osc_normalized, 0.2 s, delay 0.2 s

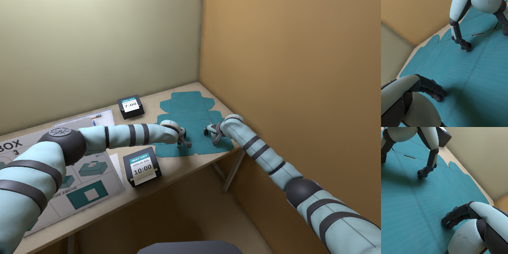R 592 -119 815, 1 1 -100, 89 46 2, 62, tips 12 2 104, 18 77 106, 3 77 105. L 578 24 815, 1 0 -100, -96 28 -1, 62, tips 12 -2 104, 18 -77 106, 3 -77 105. Base. Head -2 40. Camera 136 -3 1383, 69 -3 -72, -3 -100 0

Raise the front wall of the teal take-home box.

[-0.047, -0.019, 0.000, 0.001, 0.000, -0.014, -0.62, 0.000, 0.000, 0.000, 0.000, 0.000, 0.000, 0.000, 0.000, 0.000, -0.037, -0.019, 0.001, 0.002, 0.008, -0.015, -0.57, 0.006, 0.001, -0.001, 0.000, 0.000, 0.000, 0.000, 0.000, 0.000, 0.000, 0.000, 0.000, 0.000, 0.000]
